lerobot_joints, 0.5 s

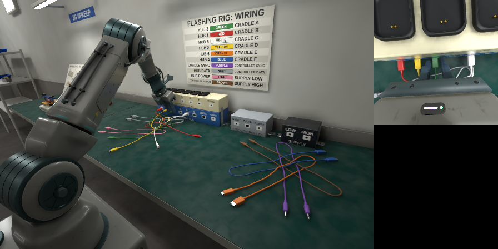R joints -11 48 28 77 -49 44 59, 696 292 47, 44 1 -90, 1 -100 0, 26. Torso joints 460. Base. Camera 22 -413 382, 68 61 -40, 64 -77 -9
{"j1.pos": -11.4, "j2.pos": 48.0, "j3.pos": 28.4, "j4.pos": 77.3, "j5.pos": -49.1, "j6.pos": 43.7, "j7.pos": 58.6, "grip.pos": 23, "t1.pos": 459.5, "forward.pos": 0.0, "left.pos": 0.0, "turn_left.pos": 0.0}

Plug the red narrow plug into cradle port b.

{"j1.pos": -9.0, "j2.pos": 39.4, "j3.pos": 27.5, "j4.pos": 85.9, "j5.pos": -46.9, "j6.pos": 45.8, "j7.pos": 66.4, "grip.pos": 23, "t1.pos": 460.5, "forward.pos": 0.2, "left.pos": 0.0, "turn_left.pos": 0.0}
